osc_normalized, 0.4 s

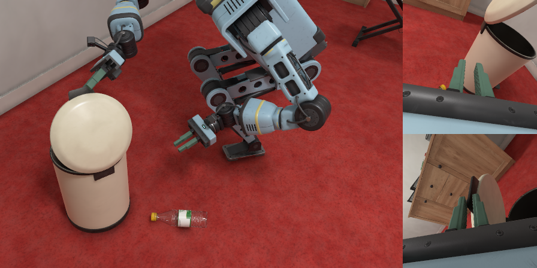R 660 296 590, 60 78 -19, 47 -54 -70, 12. L 388 352 349, 90 32 -31, 38 -90 20, 17. Camera 615 1215 1246, -24 -69 -68, -96 25 9

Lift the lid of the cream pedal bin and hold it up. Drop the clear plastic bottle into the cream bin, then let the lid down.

[0.000, 0.000, 0.000, 0.000, 0.000, 0.000, 0.83, 0.061, 0.145, -0.363, -0.025, 0.278, -0.145, -0.43]
